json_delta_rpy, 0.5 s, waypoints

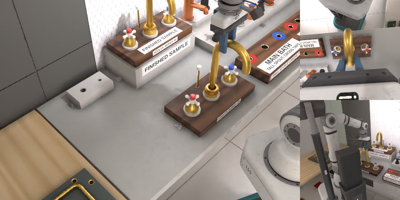R 137 -307 256, -3 4 -100, 91 42 -1, 23. Base. Camera 620 414 894, -22 -67 -71, -94 34 -3

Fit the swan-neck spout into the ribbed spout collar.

{"arm": {"position": {"x": -1.1, "y": 0.3, "z": -33.6}, "rotation": {"roll": -0.1, "pitch": 0.0, "yaw": 0.0}, "grip": 0.00}, "base": {"forward": 0.2, "left": 0.0, "turn_left": 0.0}}
